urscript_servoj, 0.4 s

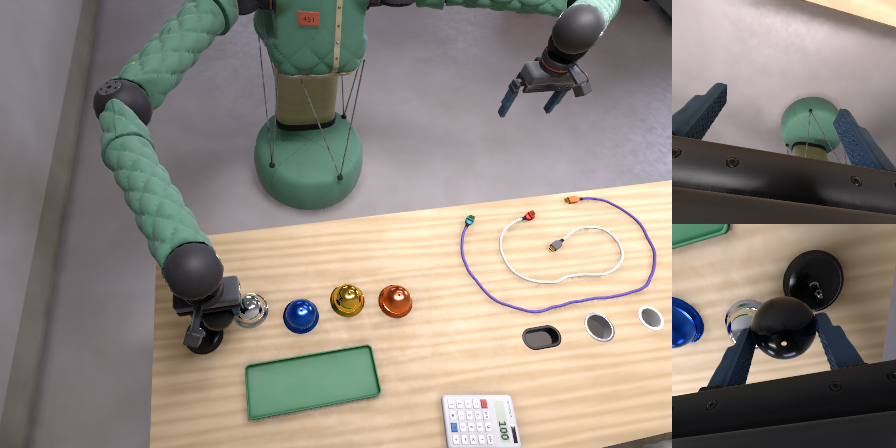R joints 90 34 -76 59 83 -101 24, 1009 -352 91, -1 0 -100, 0 -100 0, 62. L joints 108 66 -84 110 105 -108 47, 672 400 233, 0 0 -100, 0 -100 0, 110. Torso joints 453. Camera 1291 -228 901, -48 16 -86, 18 98 8
servoj([1.5696, 0.6017, -1.3294, 1.0323, 1.4474, -1.7710, 0.4147]) # right
rq_move(110) # right
servoj([1.8802, 1.1466, -1.4660, 1.9223, 1.8256, -1.8810, 0.8220]) # left
rq_move(0) # left
set_torso([0.453])

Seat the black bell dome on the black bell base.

servoj([1.5636, 0.6015, -1.3257, 0.9422, 1.4195, -1.7543, 0.3220]) # right
rq_move(130) # right
